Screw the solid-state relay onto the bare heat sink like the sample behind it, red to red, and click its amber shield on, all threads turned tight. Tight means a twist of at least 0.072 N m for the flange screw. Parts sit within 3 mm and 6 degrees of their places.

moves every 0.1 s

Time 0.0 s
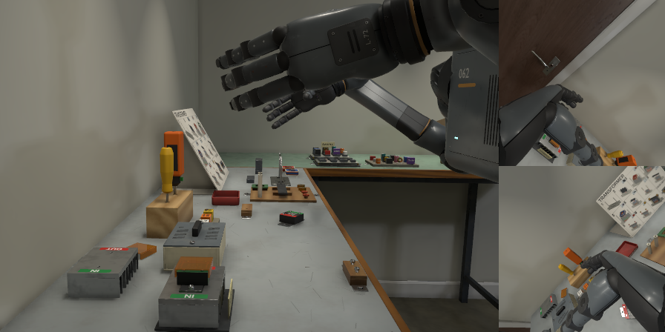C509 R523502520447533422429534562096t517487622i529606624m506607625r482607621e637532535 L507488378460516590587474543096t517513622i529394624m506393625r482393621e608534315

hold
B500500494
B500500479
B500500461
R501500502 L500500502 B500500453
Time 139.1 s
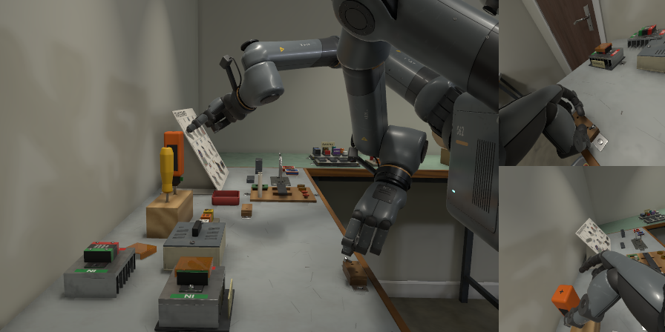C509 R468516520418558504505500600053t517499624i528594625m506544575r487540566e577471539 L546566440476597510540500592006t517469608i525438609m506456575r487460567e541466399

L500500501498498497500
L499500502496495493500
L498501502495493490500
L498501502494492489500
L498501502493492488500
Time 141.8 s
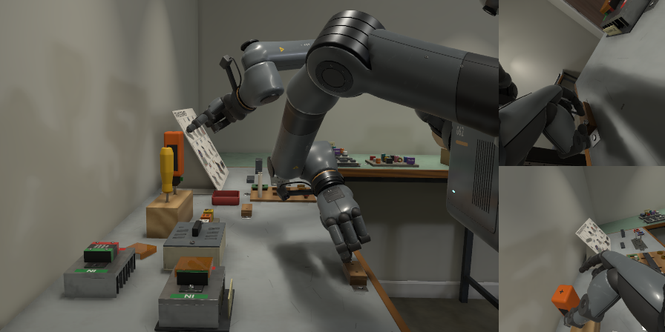C509 R468516520418558504505500600053t517499624i528594625m506544575r487540566e577471539 L545570442536591480505519598006t517469608i525438609m506456575r487460567e533484404

L500502499
hold
L500501500
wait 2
Lt500497500i500503500
Lt500495500i499505500
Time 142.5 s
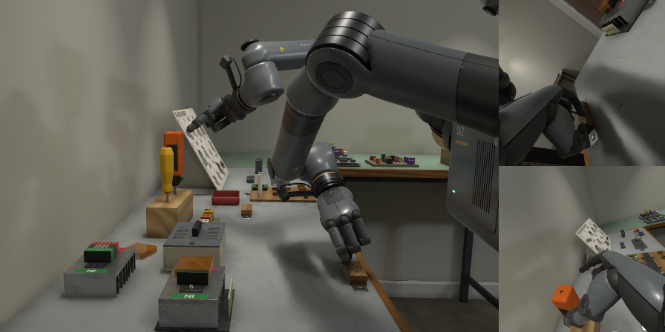C509 R468516520418558504505500600053t517499624i528594625m506544575r487540566e577471539 L545571442535592481505519598004t517468607i525439609m506456575r487460567e533484404

Li499505500
Li499505500
Lt500498500i499506499
Lt500498500
Lt501501499i500501499
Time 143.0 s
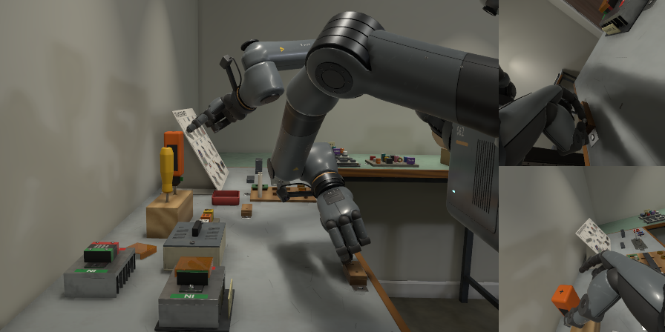C509 R468516520418558504505500600053t517499624i528594625m506544575r487540566e577471539 L545571442535592481505519598000t517464608i525446609m506456575r487460567e533485404

Lt501498498i500502498m500500498r500500498
Lm500500497r500500497
Lt501496499i500503499
Lm500500497r500500497
Lm500500497r500500497
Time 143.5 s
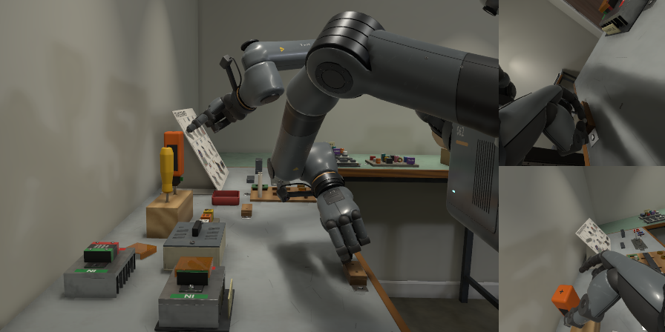C509 R468516520418558504505500600053t517499624i528594625m506544575r487540566e577471539 L545570442535592481505519598000t517463607i525446608m506456571r487460563e533484404

Li500503499m500500497
L500500500m500500497r500500497
L500499500m500500497
L500498500t500497499m500500497r500499498
L500497500
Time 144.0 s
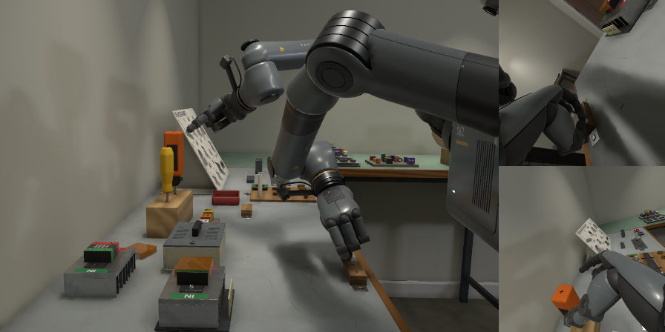C509 R468516520418558504505500600053t517499624i528594625m506544575r487540566e577471539 L545570442535592481505519598000t517461606i524448608m506456566r487459559e533484404

L500496500i500503499m500499498r500499499
L500495499i500501500m500499500
L501493499i500502500m500500501r500499500
L501492500i500502499
L500493500t501498500i500503499m500501500
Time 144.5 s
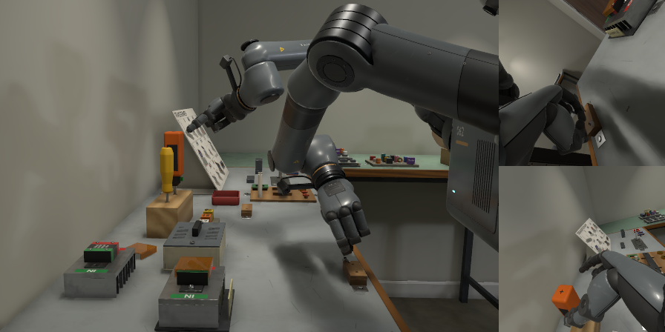C509 R468516520418558504505500600053t517499624i528594625m506544575r487540566e577471539 L545566442535592481505519598000t517461606i524449608m506456566r487458559e533482403

L500495500m500500499
L500498500r500500499
Lt500499500i500501500
Lm500500501r500500501
Lm500500502r500501502
L500500500500502498500i500500499m500500503e502498502
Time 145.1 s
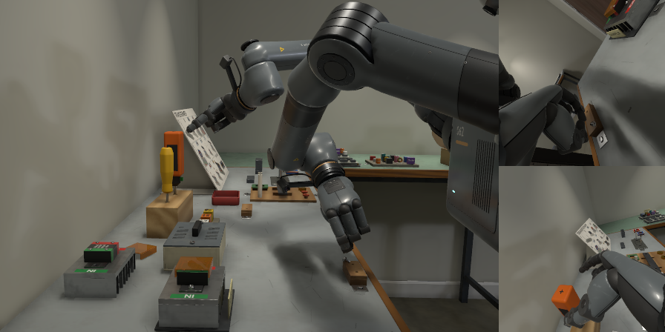C509 R468516520418558504505500600053t517499624i528594625m506544575r487540566e577471539 L545566442536591481505519598000t517461607i524449609m506456567r487458560e533482403

L499500500500505495500t500503500i500496500m500500504r500501504e505494506
L498500501500509492500t500507501i501490500m500500506r500501505
L497501501500512490500t500508501i501490500m500500506r500500506
L497502501500512489500t500506500r500500504e501505507
L497501501500513489500r500500502
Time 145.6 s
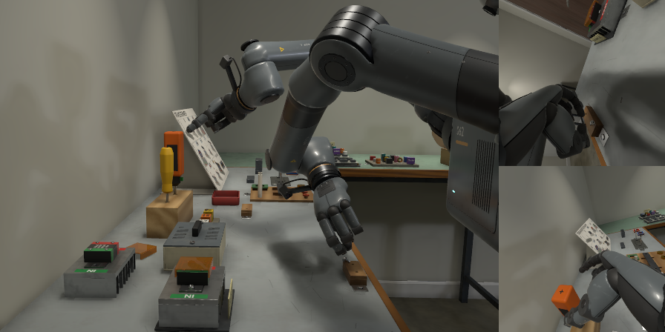C509 R468516520419558504505500600053t517499624i528594625m506544575r487540566e577471539 L544566442546584473527516595005t517469608i525439608m506456574r487459566e535482406

L497501502501513489500m500500501
L498501501501513488500
L498501501500513489500e505499509
L497501501500513489500e507496511
L498501502500513489500
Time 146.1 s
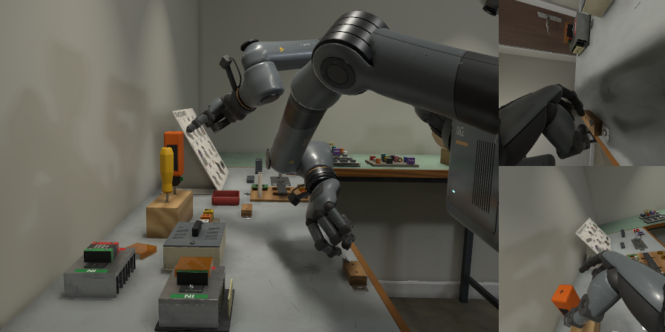C509 R468516520418558504505500600053t517499624i528594625m506544575r487540566e577471539 L543566442555573460552507585006t517469607i525438609m506456575r487459566e536483410

L498501502500513489500
L498503501500510491500
L499506500500505495500
L500506500500502498500
L500504500
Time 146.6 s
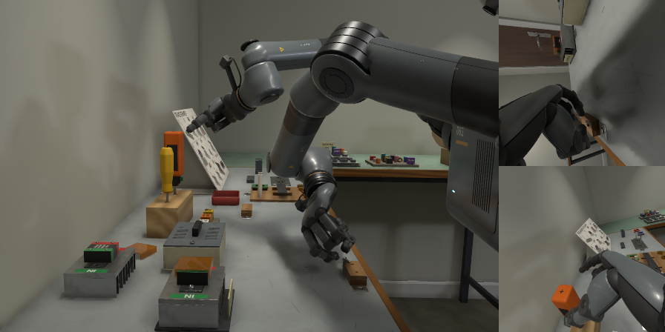C509 R468516520418558504505500600053t517499624i528594625m506544575r487540566e577471539 L542568442558567453563500578006t517470607i525438609m506456575r487459566e536486412

hold
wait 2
L501501499
L501502498
L501503498
L502503498
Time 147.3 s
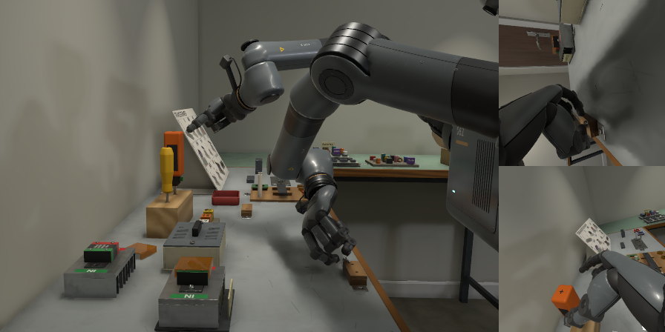C509 R468516520418558504505500600053t517499624i528594625m506544575r487540566e577471539 L542569442558567453563500578006t517470607i525438609m506456575r487459566e536487412

L502503499
hold
hold
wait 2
Lt500494500i499504500
hold
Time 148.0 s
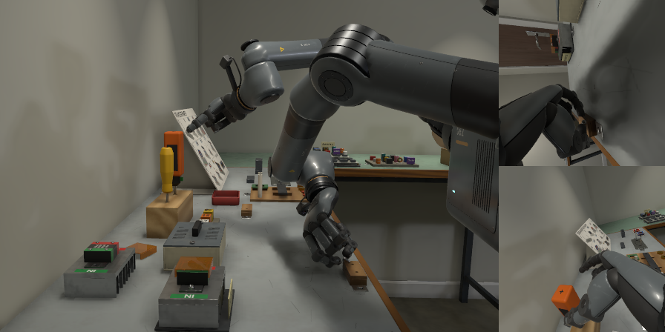C509 R468516520418558504505500600053t517499624i528594625m506544575r487540566e577471539 L543570442558567453563500578003t517467607i525440609m506456575r487459566e536487412

Li499504500
Lt500497500i499505500
hold
Lt500498500i499505500
Lt501501499i500501499
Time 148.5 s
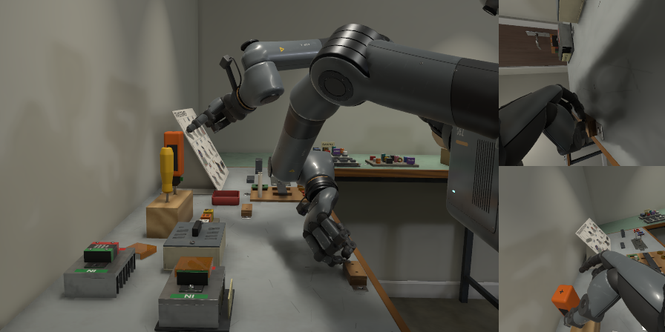C509 R468516520418558504505500600053t517499624i528594625m506544575r487540566e577471539 L543570442558567453563500578000t516464608i525445610m506456575r487459566e536487412

Lt501499499i500501499m500500498r500500498
Li500501498m500500497r500500497
Lt501497499i500503499
Lm500500497r500500497
Lm500500497
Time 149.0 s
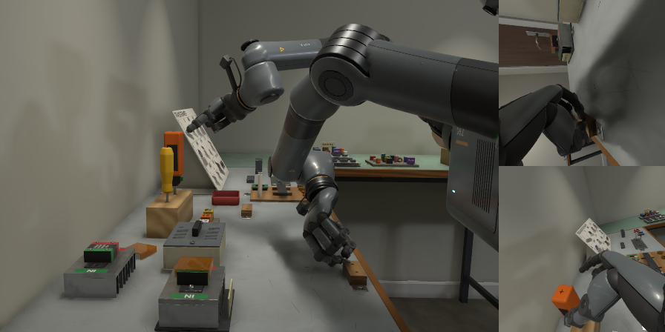C509 R468516520418558504505500600053t517499624i528594625m506544575r487540566e577471539 L543570442558567453563500578000t517464607i525445609m506456571r487459563e536487412

hold
hold
L500499499r500499499
L500498499
L501497500
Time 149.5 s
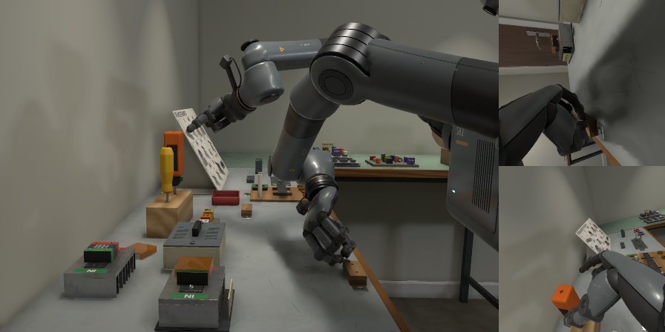C509 R468516520418558504505500600053t517499624i528594625m506544575r487540566e577471539 L543569441558567453563500578000t517463607i525446609m506456569r487459561e535487411

L501496499
L501495498
L501496499
hold
hold
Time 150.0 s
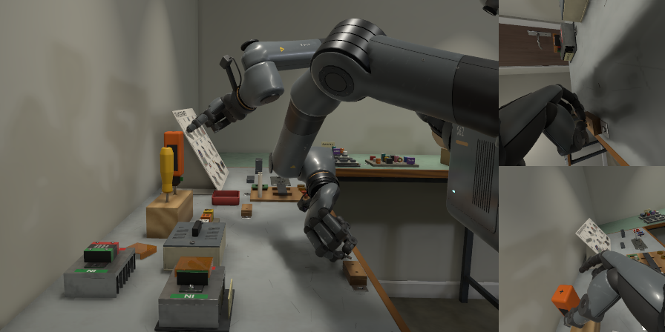C509 R468516520418558504505500600053t517499624i528594625m506544575r487540566e577471539 L543567441558567453563500578000t517463607i525446609m506456569r487458561e536486411

hold
L501499499502498505500
L502499498503496511500
L503498498503494514500
L504498499503493516500e506485499
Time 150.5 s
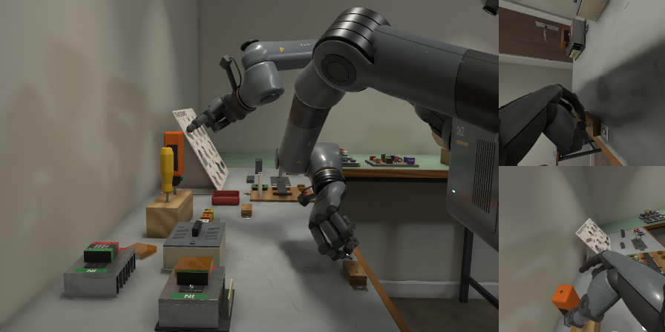C509 R468516520418558504505500600053t517499624i528594625m506544575r487540566e577471539 L544567441549577460557507582000t517463607i525446609m506456569r487458561e536482409

L503498499504493517500e508483500
L503499498504494517500
L503499498504493517500
L503499498504493517500
L503499498503493517500
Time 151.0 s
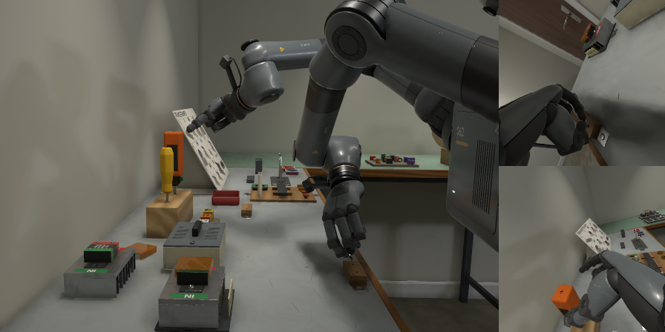C509 R468516520418558504505500600053t517499624i528594625m506544575r487540566e577471539 L545567441525592471542517589000t517463607i525446609m506456569r487458561e540474409

L504499498503493517500
L504500498504493517500t500498500
L503500498504493517500
L503500499503493517500e504497504
L504501499503494517500e500502503
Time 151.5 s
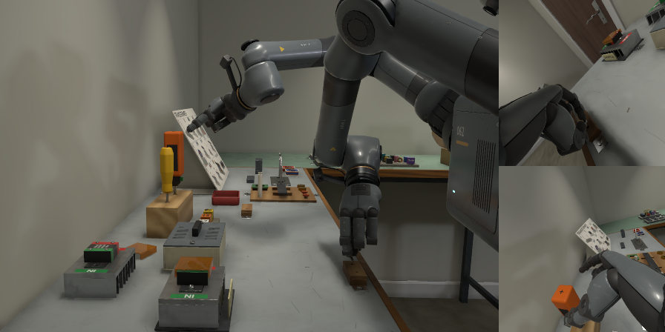C509 R468516520418558504505500600053t517499624i528594625m506544575r487540566e577471539 L546567440497598479523521595000t517463608i525446609m506456569r487458561e544469411

L504502499504494517500e500503503
L503502499504493517500e499505504
L504501499504493518500e496509503
L504502498504493517500e497509504
L503502499503494515500e498509505
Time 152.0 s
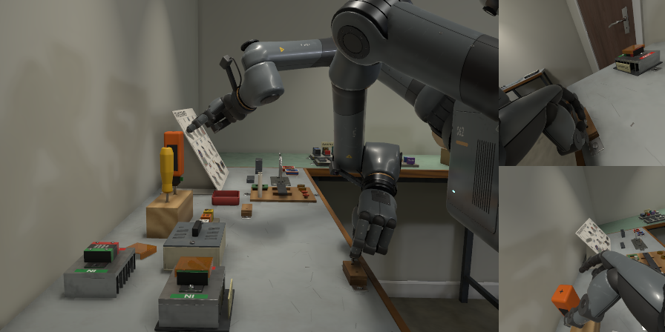C509 R468516520419558504505500600053t517499624i528594625m506544575r487540566e577471539 L546568440468593484504518598000t517463608i525446609m506456569r487458561e543473413

L502501500502495512500e497509504
L502501500502497507500
L500500500
hold
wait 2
L500501500
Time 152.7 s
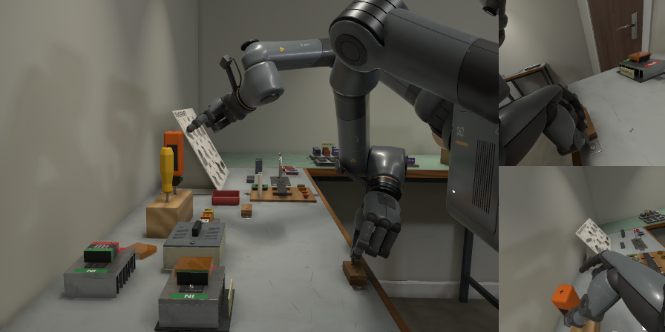C509 R468516520418558504505500600053t517499624i528594625m506544575r487540566e577471539 L547569440461591484498517599000t517463608i525446609m506456569r487458561e543475414

L501502500
L501502499
L500502499
L500503500
L500503500
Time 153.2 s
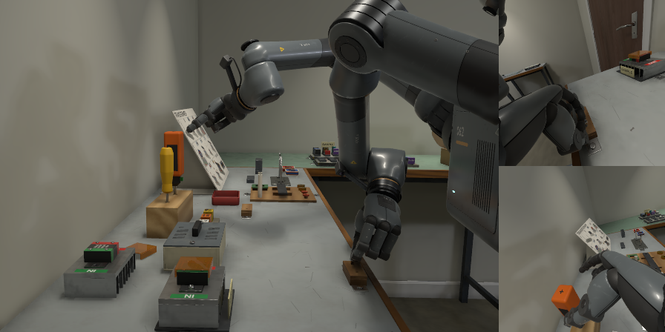C509 R468516520418558504505500600053t517499624i528594625m506544575r487540566e577471539 L547570440461591484498517599000t517463608i525446609m506456569r487458561e542476415

hold
hold
hold
L500501500
hold
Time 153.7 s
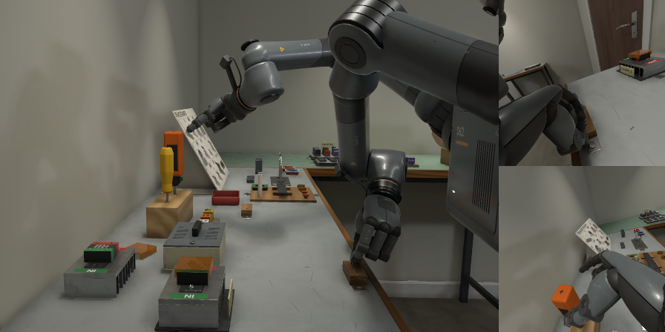C509 R468516520418558504505500600053t517499624i528594625m506544575r487540566e577471539 L547570440461591484498517599000t517463608i525446609m506456569r487458561e542476415

L500501500
hold
hold
Lt500498499
Lt500499500i500501500
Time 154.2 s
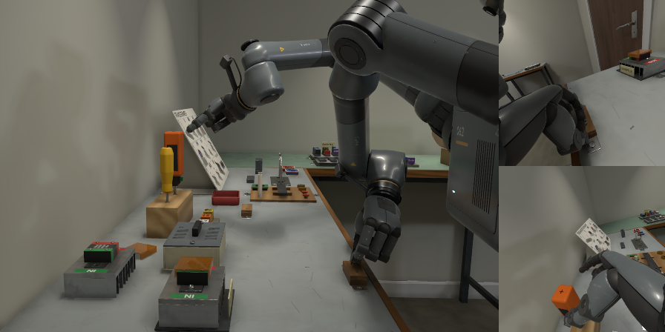C509 R468516520418558504505500600053t517499624i528594625m506544575r487540566e577471539 L547571440461591484498517599000t517463608i525446609m506456569r487458561e542476415

Lt500501500i500499500
Lt500502500i500498500
Lt500503500i500497500
Lt500504500i500497500
Lt500507500i500493500m500500501r500500501
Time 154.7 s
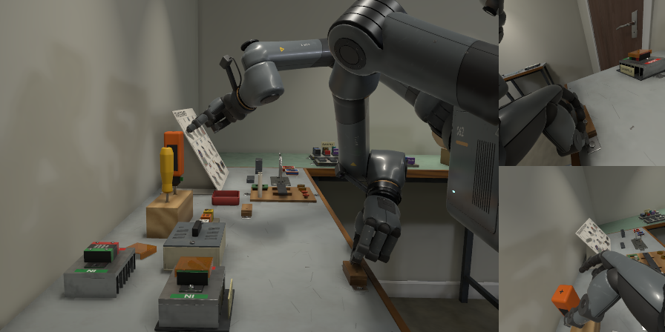C509 R468516520418558504505500600053t517499624i528594625m506544575r487540566e577471539 L547571440461591484498517599000t517465607i525444609m506456569r487458561e542476415

Lt500508501m500500503r500501503
Lt500507501m500500504r500501504
Lt500505501m500500504r500501504
Lt500504501
hold
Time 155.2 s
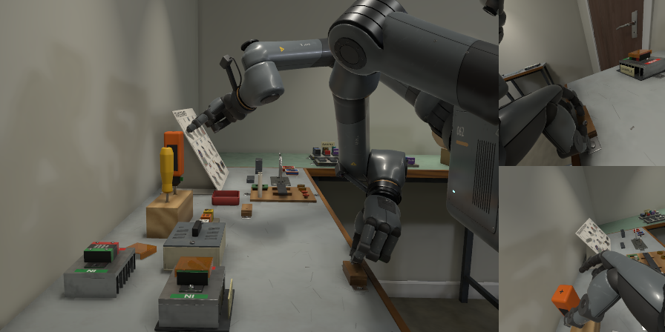C509 R468516520418558504505500600053t517499624i528594625m506544575r487540566e577471539 L547570440461591484498517599008t517471607i525438609m506456574r487460566e542476415

Lt500503501m500500501r500500501
L500500500
Lt500502501
L500498500
L500495500500501500500
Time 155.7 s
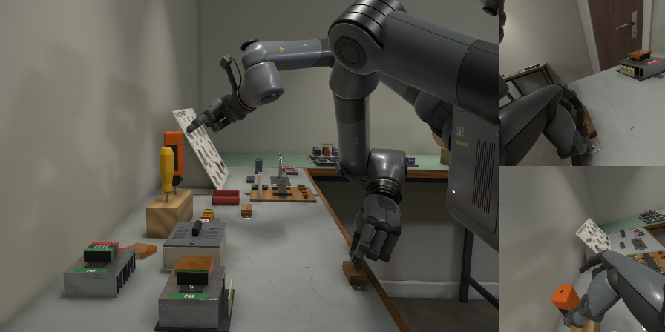C509 R468516520418558504505500600053t517499624i528594625m506544575r487540566e577471539 L547570440461591484498516599010t518473608i525438609m506456575r487460567e542476415

L498493500502507498500t500498500
L497492499504512495500t500497500
L498495498505514494500t500496500
L499498498505515494500
L499500498505515494500
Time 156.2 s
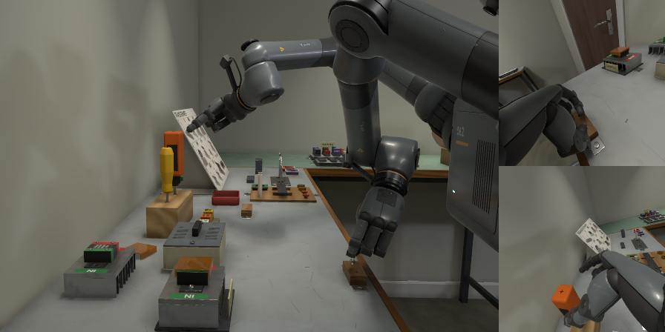C509 R468516520418558504505500600053t517499624i528594625m506544575r487540566e577471539 L546567440468595500523508597006t518470608i525438609m506456575r487460567e541471407

L499500499504514493500
L499500499504512494500
L499500498503510496500
L500500499502506498500
hold
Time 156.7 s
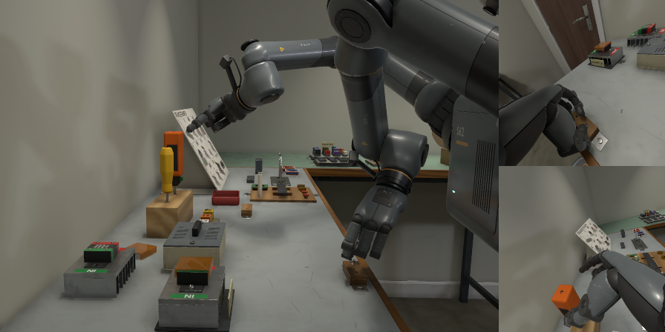C509 R468516520418558504505500600053t517499624i528594625m506544575r487540566e577471539 L546568440476596511541500591006t518469608i525438609m506456575r487460567e539468399

hold
hold
hold
L499502500
L499504501
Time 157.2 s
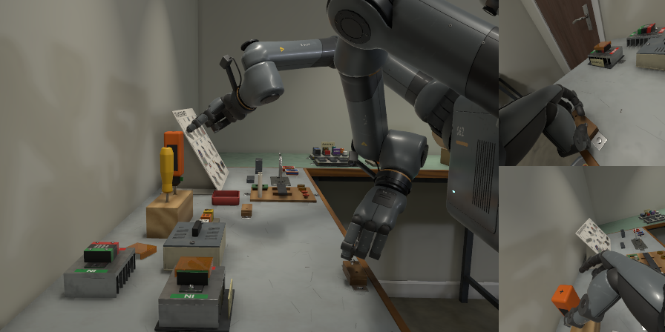C509 R468516520418558504505500600053t517499624i528594625m506544575r487540566e577471539 L546568440476596511540500591006t518469608i525438609m506456575r487460567e539468399

L499506501
L500506500
L500504500
L500503500
hold
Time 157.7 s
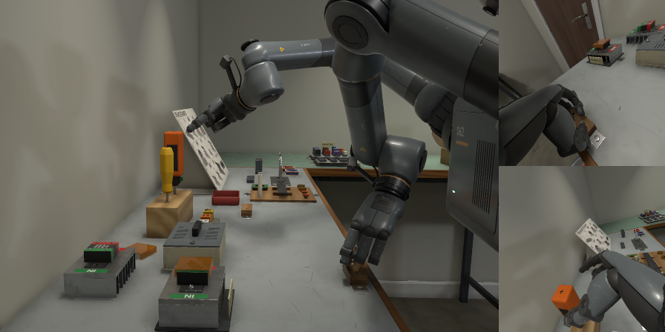C509 R468516520418558504505500600053t517499624i528594625m506544575r487540566e577471539 L545570440476596510540500591006t518469608i525438609m506456575r487460567e539470401

hold
L500500500
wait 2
Lt500497500i500505500
hold
Li500505500
Lt500497500i500505500
Lt500497500i500505500
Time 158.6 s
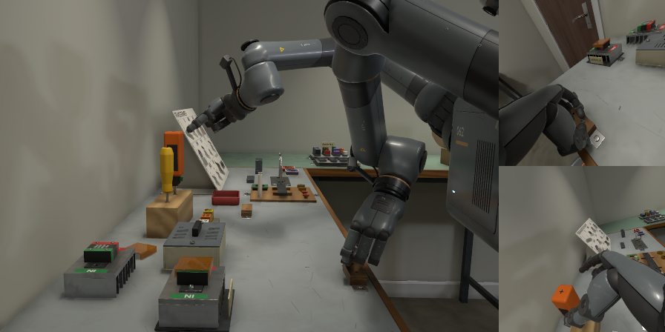C509 R468516520418558504505500600053t517499624i528594625m506544575r487540566e577471539 L545571440476596511540500591000t518466608i525444609m506456575r487460567e539470401

Lt500496500i500505500
Lt500500499i500501499
Lt500499498i500502498m500500498r500500498
Lm500500497r500500497
Lt501497499i500503499
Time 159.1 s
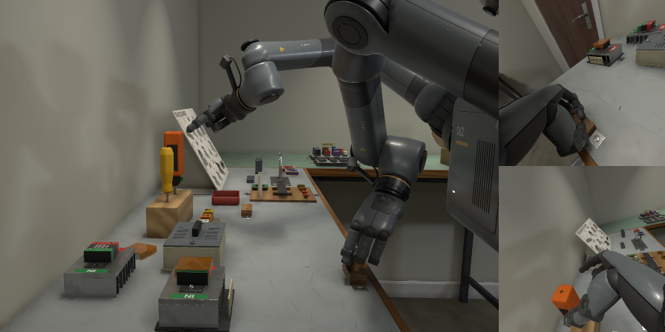C509 R468516520418558504505500600053t517499624i528594625m506544575r487540566e577471539 L545571440476596511540500591000t517466607i525446609m506456573r487460565e539470401

Lm500500497r500500497
Lm500500497
Lt500497499r500499498
Ri500501500m500500501
Rt500497500i500504500m500501511r500499505
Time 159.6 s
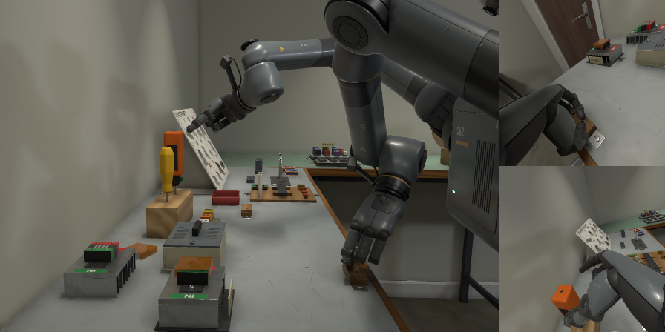C509 R468516520418558504505500600054t517499624i528594625m506544575r487540566e577471539 L545571440476596511540500591000t517465607i525446609m506456569r487459562e539470401

Rt500493499i501508499m500512532r500503526
Rt500490499i501508499m500542546r498529550
Rt500491498i501508498m500555538r496556549
Rm500546518r495557529
Rm500526502r496541506
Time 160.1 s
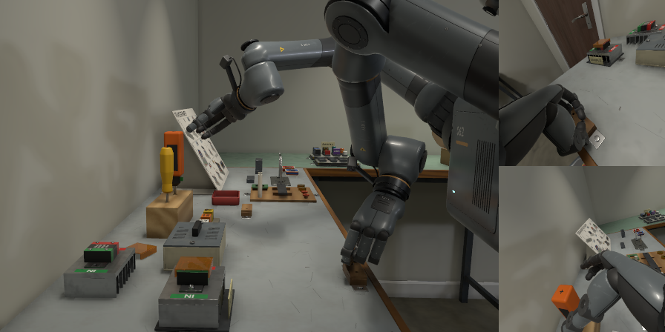C509 R468516520418558504505500600095t516487622i529605623m506594626r484586623e577471539 L545571440476596511540500591000t517465607i525446609m506456569r487459562e539470401

Ri500501500m500513499r498520498
Rm500508499r499510498
hold
Rt500509502i499492502m500497500r500498500
Rt500512502i499490501m500490500r501491500 L500499500
